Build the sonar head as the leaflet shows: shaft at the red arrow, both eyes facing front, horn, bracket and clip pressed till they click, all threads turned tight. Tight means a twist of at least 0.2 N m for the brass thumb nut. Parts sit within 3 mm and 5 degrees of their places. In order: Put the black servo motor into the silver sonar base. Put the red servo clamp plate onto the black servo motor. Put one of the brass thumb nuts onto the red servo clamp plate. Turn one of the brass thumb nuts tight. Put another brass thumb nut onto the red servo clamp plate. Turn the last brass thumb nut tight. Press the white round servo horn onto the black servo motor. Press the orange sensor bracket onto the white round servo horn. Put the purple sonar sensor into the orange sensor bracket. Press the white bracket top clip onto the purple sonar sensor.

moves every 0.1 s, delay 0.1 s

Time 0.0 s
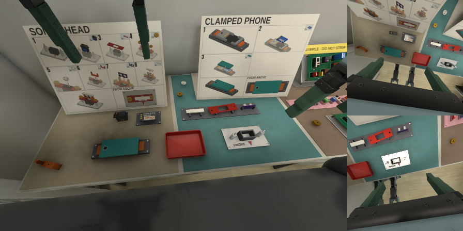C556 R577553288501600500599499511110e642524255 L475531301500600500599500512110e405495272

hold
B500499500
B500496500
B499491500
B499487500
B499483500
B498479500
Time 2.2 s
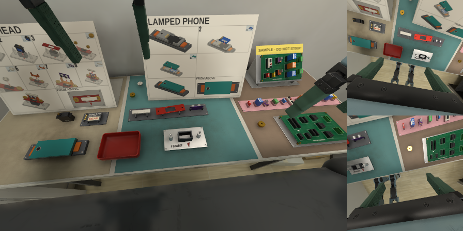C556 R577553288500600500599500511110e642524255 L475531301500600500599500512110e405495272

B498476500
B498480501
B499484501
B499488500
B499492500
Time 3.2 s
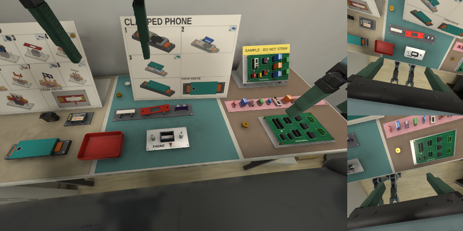C556 R577553288501600500599499511110e642524255 L475531302500600500599500512110e406495272

L489506501500484500496
L477514503500467500490
L468518504500457500500e475502485
L465520505500451500495e474502482
L464521505500448500500e472513487
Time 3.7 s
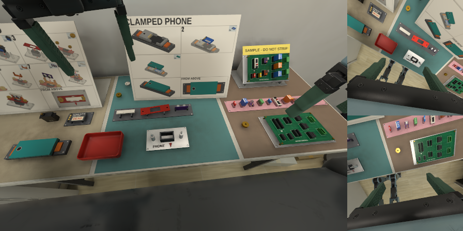C556 R577553288501600500599499511110e642524255 L466536303500600501586500551100e398496268

L464522505500448500494
L464522505499448500500
L464521505499448500494e476517487
L464521505500448501500e477518487
L463522505500448501495e479514484
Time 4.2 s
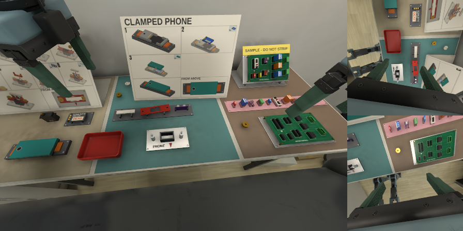C556 R577553288500600500599499511110e642524255 L446548305500600500505500600083e384504260

L464521505500448500500e481510482
L464521504500448500494e482513483
L464521505500448501500e483515485
L464522505500448501494e485514485
L464521505500448500500e487512485
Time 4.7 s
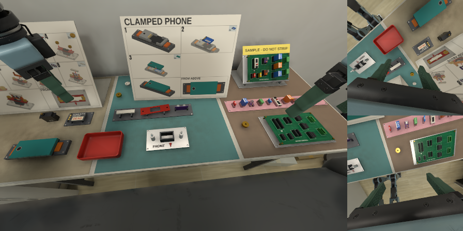C556 R577553288501600500599499511110e642524255 L426560308500600500420500559072e373512251

L464521505500448500495e487518487
L463521505500447501500e488518488
L463522505500447501494
L464521505500448500500
L464521505500448500494
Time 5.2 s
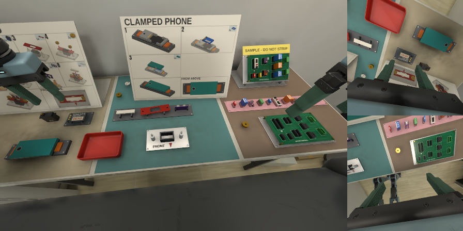C556 R577553288501600500599499511110e642524255 L406571311500600500406500465055e367520244

L464522505500448501500
L464522505499448501495e496506493
L464521505499448500500e497504494
L466520505500451500500
L475521503500463501500
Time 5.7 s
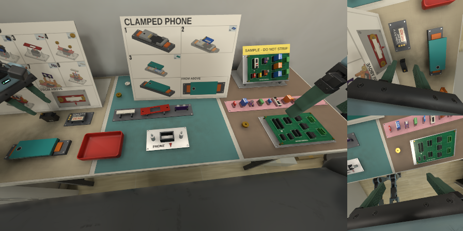C556 R577553288501600500599499511110e642524255 L386583313500600500478500402044e363525239

L484519502500477501500
L493512501500490501500
L498504500500497500497
L500500500500500500497
hold
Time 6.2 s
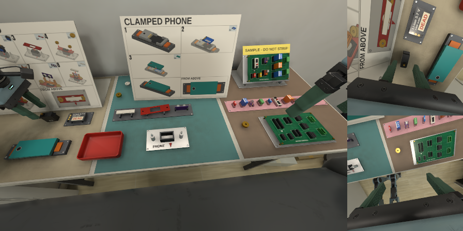C556 R577553288501600500599499511110e642524255 L378591314500600500517500401041e363528238

hold
hold
L504509502
L506517503501499500500
L504518502
L502514501500500500500
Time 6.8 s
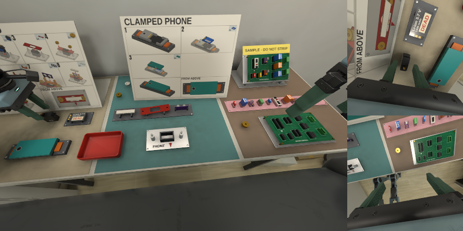C556 R577553288501600500599499511110e642524255 L379594315500600500518500402041e363529240

L501509500
hold
hold
L500500500500500500460
hold
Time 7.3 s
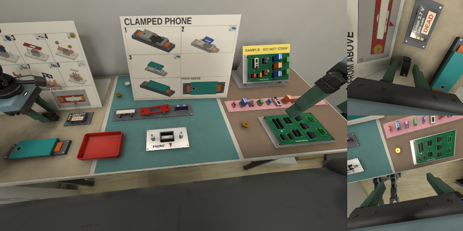C556 R577553288501600500599499511110e642524255 L380599315500600500517500402041e363530240

hold
hold
hold
hold
L500486500
L501472499500501500500
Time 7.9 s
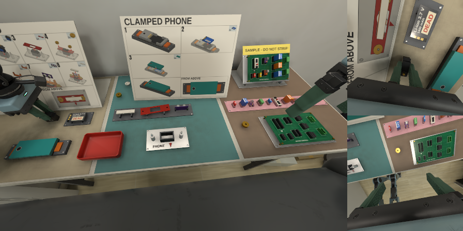C556 R577553288501600500599499511110e642524255 L380599315500600500517500402019e363530240

L511462498500509500500e501486497
L524461496500520500500
L542473493500533500500
L556490490500544500500
L561499489500548500500e508493515
